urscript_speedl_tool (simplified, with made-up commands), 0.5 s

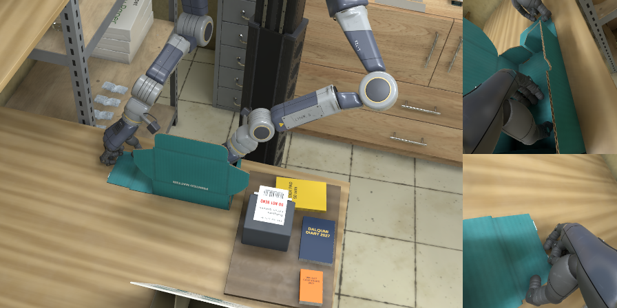R -225 1326 1160, 13 99 2, -88 12 -45, 29, tips 16 17 107, 16 78 107, 6 43 74, -10 40 66, -22 39 60. L 28 1307 1088, 0 99 -10, 100 1 7, 39, tips 13 -20 124, 20 -74 125, 4 -73 125, -12 -75 122, -27 -76 109. Base. Camera 2174, 5 74 67, 100 -6 0

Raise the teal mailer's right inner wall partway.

right: speedl(in_tool([0.003, -0.005, -0.004, 0.02, 0.04, 0.00]), a=5)
right: rq_move(175)
right: set_thumb([0.000, 0.000, 0.000])
right: set_index([0.001, 0.000, 0.002])
right: set_middle([0.000, 0.000, 0.000])
right: set_ring([0.000, 0.000, 0.000])
right: set_little([0.000, 0.000, 0.000])
left: speedl(in_tool([0.001, 0.000, 0.000, 0.00, 0.00, 0.00]), a=5)
left: rq_move(193)
left: set_thumb([0.000, 0.000, 0.000])
left: set_index([0.000, 0.000, 0.000])
left: set_middle([0.000, 0.000, 0.000])
left: set_ring([0.000, 0.000, 0.000])
left: set_little([0.000, 0.000, 0.000])
set_base([0.000, 0.000, 0.000])
